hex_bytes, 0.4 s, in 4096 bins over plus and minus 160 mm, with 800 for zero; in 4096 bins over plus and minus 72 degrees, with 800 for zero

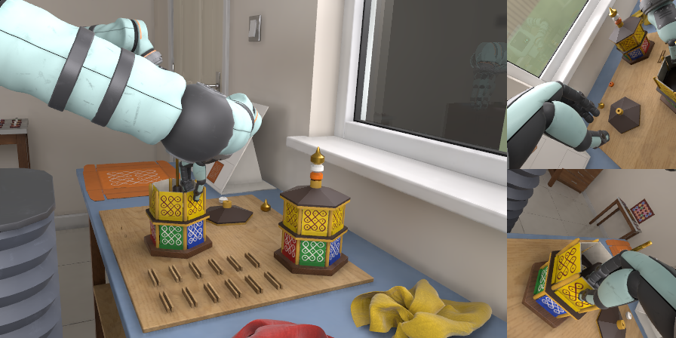R -111 283 876, 0 100 9, -79 -5 62, 0, tips 13 35 104, 19 45 105, 4 46 105. L -192 143 1078, 0 100 0, -100 0 0, 23, tips 13 -22 104, 17 -57 105, 4 -57 105. Base. Camera 415, 1 25 97, 100 -3 0

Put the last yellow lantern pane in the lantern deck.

7FE8037FA800800800FFF7EA78A82880884F8207FF8298108147867BB7FF8017F28FA8008578008007A080080A7A17FF800800800
